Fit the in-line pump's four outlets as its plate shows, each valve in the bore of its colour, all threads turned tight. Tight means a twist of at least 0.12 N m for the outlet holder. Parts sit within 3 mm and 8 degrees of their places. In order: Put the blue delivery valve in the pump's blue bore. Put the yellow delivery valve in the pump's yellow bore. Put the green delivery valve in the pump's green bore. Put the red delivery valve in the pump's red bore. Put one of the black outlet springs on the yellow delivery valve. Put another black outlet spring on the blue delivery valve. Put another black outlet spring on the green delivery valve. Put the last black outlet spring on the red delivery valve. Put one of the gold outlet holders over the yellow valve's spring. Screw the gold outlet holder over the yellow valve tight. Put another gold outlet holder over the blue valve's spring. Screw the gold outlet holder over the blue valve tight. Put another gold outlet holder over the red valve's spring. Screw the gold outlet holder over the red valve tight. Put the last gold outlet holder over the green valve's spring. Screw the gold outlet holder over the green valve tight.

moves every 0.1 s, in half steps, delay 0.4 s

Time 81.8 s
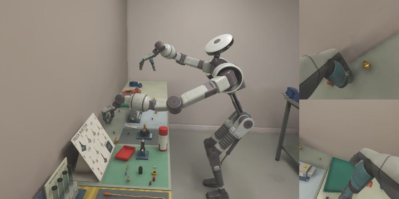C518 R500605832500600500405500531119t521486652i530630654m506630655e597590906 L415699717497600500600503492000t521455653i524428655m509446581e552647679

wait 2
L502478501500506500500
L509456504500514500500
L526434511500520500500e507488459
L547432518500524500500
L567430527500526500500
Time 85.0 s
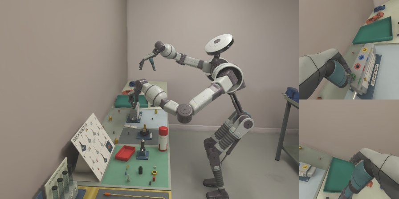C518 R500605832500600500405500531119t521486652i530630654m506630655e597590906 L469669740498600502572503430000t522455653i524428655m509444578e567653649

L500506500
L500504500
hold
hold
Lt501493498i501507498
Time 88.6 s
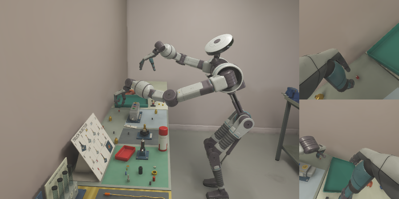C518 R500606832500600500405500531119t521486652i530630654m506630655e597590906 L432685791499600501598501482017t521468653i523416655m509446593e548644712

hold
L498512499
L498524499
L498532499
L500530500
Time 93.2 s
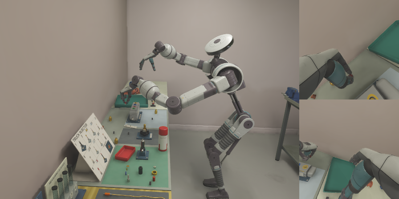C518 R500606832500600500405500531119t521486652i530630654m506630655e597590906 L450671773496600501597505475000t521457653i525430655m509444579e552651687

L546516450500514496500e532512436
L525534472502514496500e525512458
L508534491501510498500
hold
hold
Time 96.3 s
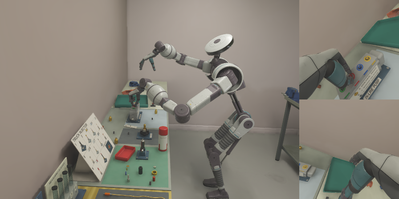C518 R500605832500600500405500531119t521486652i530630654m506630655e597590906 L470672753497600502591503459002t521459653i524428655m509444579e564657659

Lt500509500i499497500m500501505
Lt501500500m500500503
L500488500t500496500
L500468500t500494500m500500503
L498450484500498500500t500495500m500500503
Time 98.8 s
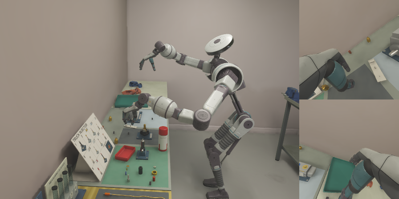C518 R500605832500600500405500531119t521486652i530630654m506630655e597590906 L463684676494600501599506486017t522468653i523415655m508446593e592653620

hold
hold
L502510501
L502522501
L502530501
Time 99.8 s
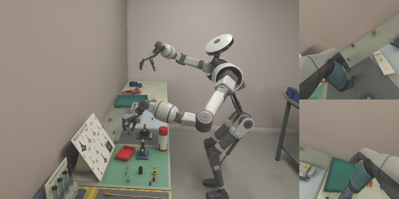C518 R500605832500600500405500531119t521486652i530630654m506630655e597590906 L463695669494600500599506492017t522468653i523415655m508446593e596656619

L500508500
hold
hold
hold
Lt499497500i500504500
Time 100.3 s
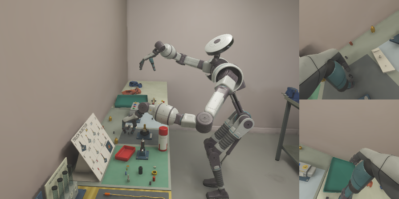C518 R500605832500600500405500531119t521486652i530630654m506630655e597590906 L463699670494600500599506492017t522468653i523416655m508446593e596658620

Lt500496500i501505500
Lt500496500i501505500
Lt500496500i501505500
Lt500496500i500505500
Lt500496500i500505500
Lt500496500i501505500
Lt500496500i501505500
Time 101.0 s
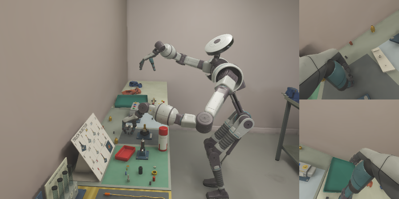C518 R500605832500600500405500531119t521486652i530630654m506630655e597590906 L463700670493600500599507492011t522464653i524420655m508446593e597658620

Lt500496500i501505500
Lt499496500i500505500
Lt499500500i500501500
Lt500497499i500504498m501500498
Lt501495498i501506497m501501496
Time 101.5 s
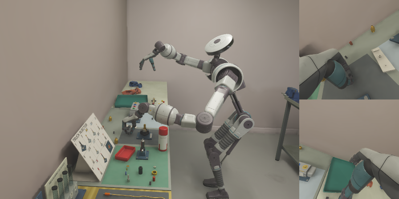C518 R500605832500600500405500531119t521486652i530630654m506630655e597590906 L463700670493600500599507492001t522458653i525428655m508446593e597658620

Lt501493498i501506498
Lm500500496
Lm500500496
Lm500500496
Lm500500496
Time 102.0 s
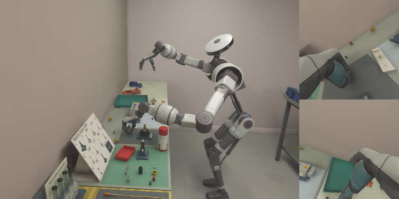C518 R500605832500600500405500531119t521486652i530630654m506630655e597590906 L463700670493600500599507492000t521457653i524431655m509446591e597658620

hold
L500496500m500499497
L501478503500502500500
L500458509500506500500e492480492
L502440529500508500500e485476495
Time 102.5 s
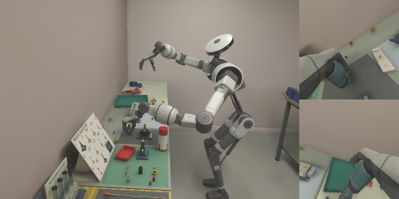C518 R500605832500600500405500531119t521486652i530630654m506630655e597590906 L463700670493600500599507492000t521456653i525430655m509446585e597658620

L504432552500510500500
L506434577500512500500
L506438592500512500500
L508450602500512500500
L507454604500512500500
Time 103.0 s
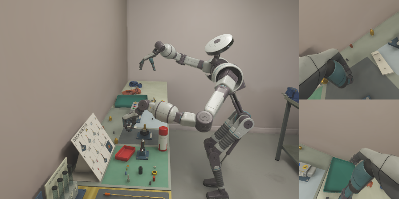C518 R500605832500600500405500531119t521486652i530630654m506630655e597590906 L463692672493600500599507489000t521456653i525430655m509445582e595655619

L509460604501512498500
L508460606501512498500e455498544
L509460604500512500500e457496544
L509460604500512500500e455496548
L510462607502512501500e454498554
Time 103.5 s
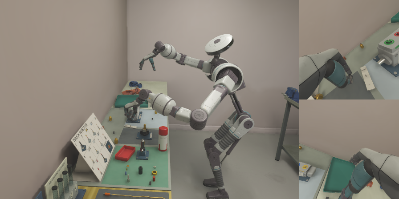C518 R500606832500600500405500531119t521486652i530630654m506630655e597590906 L465678694493600501597507479000t521456653i525430655m509445582e586655626

L508462606502512501500e453496558
L508460606500512500500e454492561
L507460604500512500500e453490562
L508460606500512500500e454488565
L509464604501512498500
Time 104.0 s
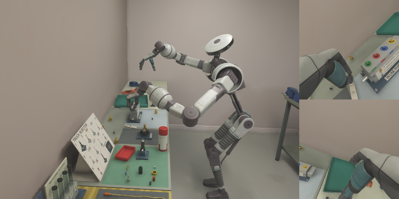C518 R500605832500600500405500531119t521486652i530630654m506630655e597590906 L467669719493600502595507470000t521456653i525430655m509445582e575654639

L508460606502512501500
L508468606500512500500
L509480609500512500500
L508498606500510500500
L508530586502510501500
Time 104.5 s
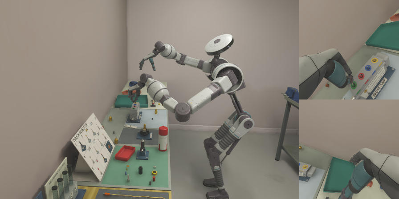C518 R500605832500600501405500531119t521486652i530630654m506630655e597590906 L469658748494600503591507459000t521456653i525430655m509445582e563652655

L507550560502512501500e501518529
L503556528502512501500
L500544509502512501500
L500528500
hold
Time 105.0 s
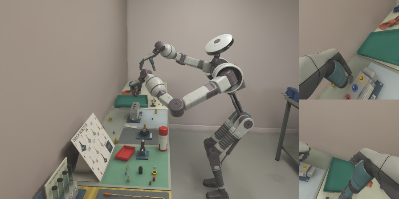C518 R500605832500600500405500531119t521486652i530630654m506630655e597590906 L471656775494600503586507450000t521456653i525430655m509445582e555651673

L502502501500500500500t502494499m500499499
L500500500
hold
L500502500
L502506501
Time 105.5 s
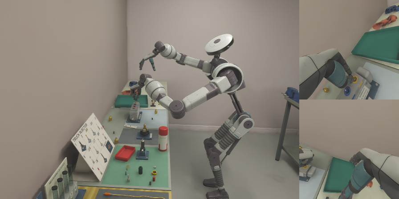C518 R500605832500600500405500531119t521486652i530630654m506630655e597590906 L472665778494600504582507444000t521456653i525430655m509445582e557654674

L502508501
L500508500
L500506500
L500506500
L500506500
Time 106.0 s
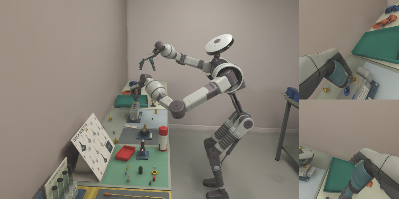C518 R500605832500600500405500531119t521486652i530630654m506630655e597590906 L472665778494600504582507444000t522456653i525430655m509444581e557655674

L500508500
L500510500
L500510500
hold
L500502500
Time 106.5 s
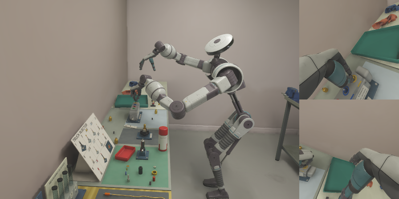C518 R500605832500600500405500531119t521486652i530630654m506630655e597590906 L472667779494600504582507444000t522456653i525430655m509444581e558656674

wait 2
Lt500497499i500503499
Lt500499500i500501500
Lt500501500i500499500
hold
Lt500501500i500499500
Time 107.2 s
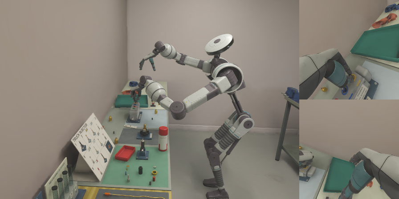C518 R500605832500600500405500531119t521486652i530630654m506630655e597590906 L472669779494600504582507444000t522456653i524430655m509444581e558657674

Lt500501500i500499500
Lt500505500i499494500m500500501
Lt500508500i499491500m500501506
Lt500510500i499489500m500500505
Lt500506500m500501508
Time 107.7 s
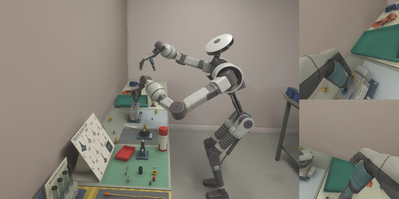C518 R500605832500600500405500531119t521486652i530630654m506630655e597590906 L472669779494600504582507444002t522458653i524428655m509444581e558656674

Li499496500m500501506
hold
Lm499500503
hold
L500488500
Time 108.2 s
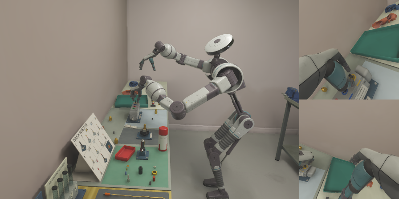C518 R500605832500600500405500531119t521486652i530630654m506630655e597590906 L472669779494600504582507444017t521468653i523417655m509446589e558656674

L499466497500498500500
L492450479500494500500
L481448448500490500500
L470464419500488500500
L463486399500486500500
L460508391500486500500e518492438
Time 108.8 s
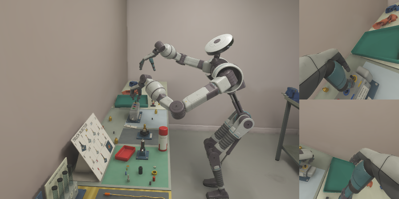C518 R500605832500600500405500531119t521486652i530630654m506630655e597590906 L472665778494600504583507445017t521468653i523416655m508446593e557655674

L459520388498488499500
L459524388498488499500
L460524391500486500500
L460526391500486500500
L460526391500486500500
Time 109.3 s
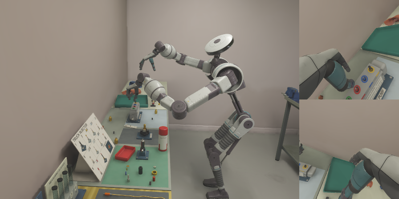C518 R500606832500600500405500531119t521486652i530630654m506630655e597590906 L465660759494600504588507453017t521468653i523416655m508446593e559652663

L459526388499488502500e522494455
L460528391499488502500e521494457
L460526391499486502500e520494463
L460526391500486500500e517494470
L460524391500486500500
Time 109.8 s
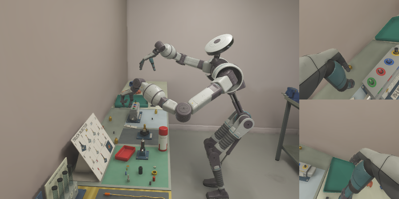C518 R500605832500600500405500531119t521486652i530630654m506630655e597590906 L453666728494600503593507465017t521468653i523416655m508446593e565652651

L460526391500486500500
L461530394499486502500
L461536394499488502500
L465546404497488501500
L471554417497486501500
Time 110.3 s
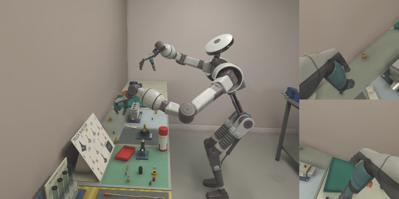C518 R500605832500600500405500531119t521486652i530630654m506630655e597590906 L443673700494600502597507476017t521468653i523416655m508446593e570650642

L479556443499486502500
L488552467499486502500
L494538489499490502500e504508500
L499518497e501502498
hold
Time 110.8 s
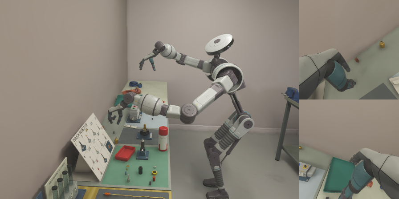C518 R500605832500600500405500531119t521486652i530630654m506630655e597590906 L434684676493600501599507487017t521468653i523416655m508446593e571650639

hold
hold
L499512502
L499524502
L500532500
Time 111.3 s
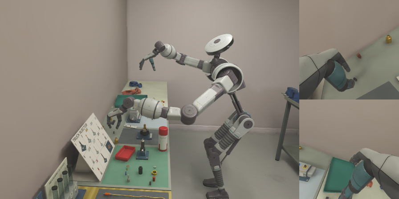C518 R500605832500600500405500531119t521486652i530630654m506630655e597590906 L433690673493600501599507492017t521468653i523416655m508446593e573652640

L500530500
L502528501
L502524501
L500518500
L499512502
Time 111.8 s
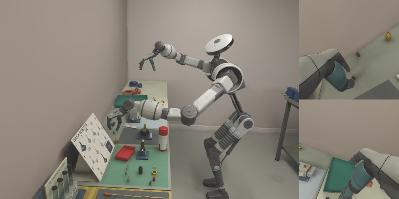C518 R500606832500600500405500531119t521486652i530630654m506630655e597590906 L433695673493600501599507492017t521468653i523416655m508446593e573653640

L499508502
L500504500
hold
hold
hold
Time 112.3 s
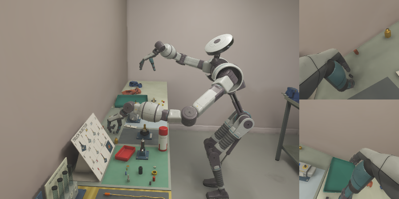C518 R500605832500600500405500531119t521486652i530630654m506630655e597590906 L433699673492600501599508492017t521468653i523416655m508446593e574655641

Lt500495500i501505500
Lt500494500i501506500
Lt500494500i501506500
Lt500495500i500506500
Lt500495500i500506500
Lt500495500i501506500
Lt500495500i501506500
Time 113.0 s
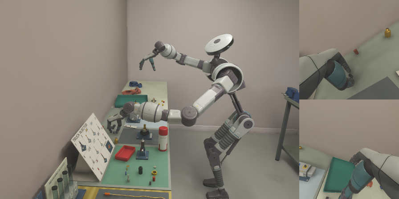C518 R500605832500600500405500531119t521486652i530630654m506630655e597590906 L433700673492600501599508492010t521464654i524421655m508446593e574655641

Lt500495500i501506500
Lt500498499i500503499
Lt500495498i500505498m501500498
Lt501494497i501506497m501501496
Lt501493498i501507498
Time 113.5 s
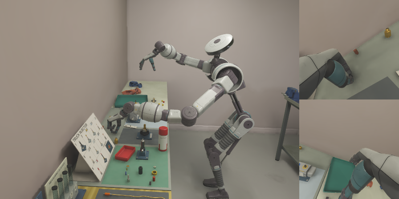C518 R500605832500600500405500531119t521486652i530630654m506630655e597590906 L433700673492600501599508492000t522457654i524428656m508446593e574655641

Lm500500496
Lm500500496
Lm500500496
Lm500500496
hold
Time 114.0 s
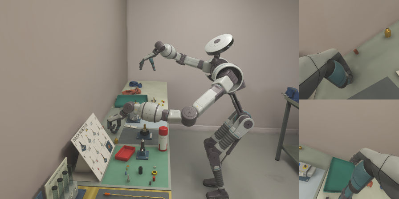C518 R500605832500600500405500531119t521486652i530630654m506630655e597590906 L433700673493600501599508492000t521456653i524430655m509447589e574655641

L499496502m500499497
L503480508500502500500
L508460521500506500500
L518446545500510500500
L527444568500514500500
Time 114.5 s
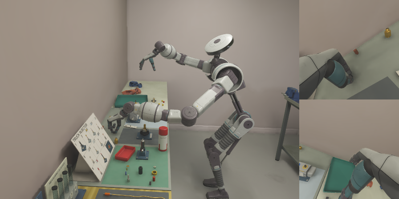C518 R500605832500600500405500531119t521486652i530630654m506630655e597590906 L433700673493600501599508492000t521456653i524430655m509446583e574655641

L534446587500514500500e495492498
L539448596499514497500
L541452601501514498500
L540454605501514498500
L540458603501514498500
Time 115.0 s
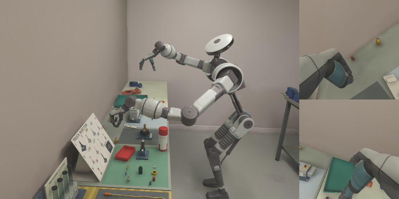C518 R500605832500600500405500531119t521486652i530630654m506630655e597590906 L438689683492600501599508485000t521456653i524430655m509445582e574654640

L539454605501516498500
L542456603501514498500e481494524
L542454603501514498500e477492527
L540456603501514498500e476492531
L540458603501514498500
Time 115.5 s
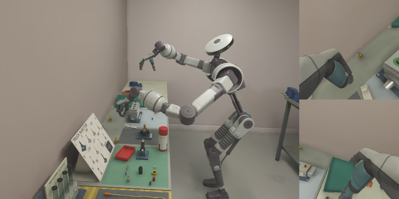C518 R500605832500600500405500531119t521486652i530630654m506630655e597590906 L448677709493600501596507473000t521456653i524430655m509445582e571654643

L540456603500514500500
L541456605500514500500
L541462605501514498500
L541470605501514498500
L537490595500516500500e481498544
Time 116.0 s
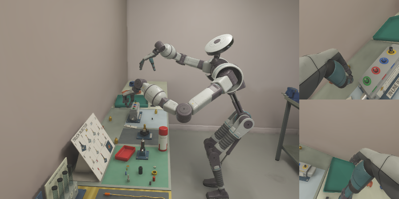C518 R500605832500600500405500531119t521486652i530630654m506630655e597590906 L458666736493600502592507461000t521456653i524430655m509445582e566652650

L532512582500516500500e489506535
L520530550501514498500
L510540522501512498500t503493498m500499499
L501528503503508499500
L501512498502504501500
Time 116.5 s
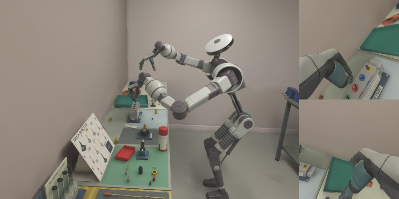C518 R500605832500600500405500531119t521486652i530630654m506630655e597590906 L468659761494600503586507450000t521456653i524430655m509445582e559652663

hold
hold
hold
L498502499
L499506497
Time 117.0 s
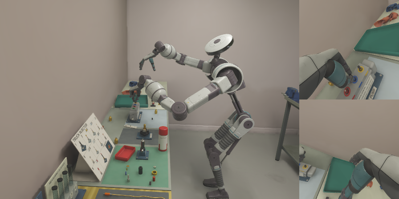C518 R500605832500600500405500531119t521486652i530630654m506630655e597590906 L470665766494600504582507444000t522456653i524430655m509444581e560655665

L501508498
L501508498
L500506500
L500506500
L500508500
